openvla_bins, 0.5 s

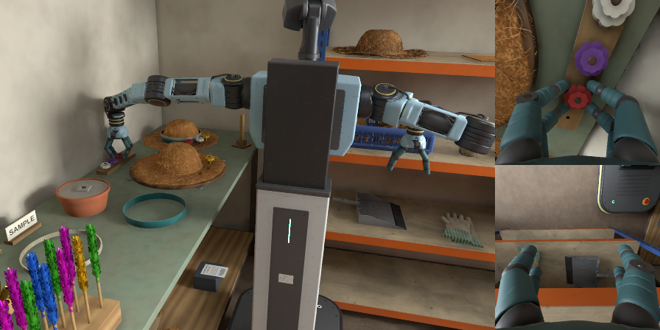R 602 10 1464, -2 93 37, -98 -10 19, 112, tips 19 -66 131, 19 66 131, -19 66 131, -19 -66 131. L -540 -41 1657, -3 93 37, -100 1 -9, 23, tips 19 20 130, 19 -19 130, -19 -19 130, -19 20 130. Base. Camera 1386, 3 -93 -37

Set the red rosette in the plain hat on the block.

128 128 128 128 128 128 255 128 128 128 128 128 128 128 128 128 128 128 128 131 112 123 128 128 128 17 128 128 128 128 128 128 128 128 128 128 128 128 128 128 128
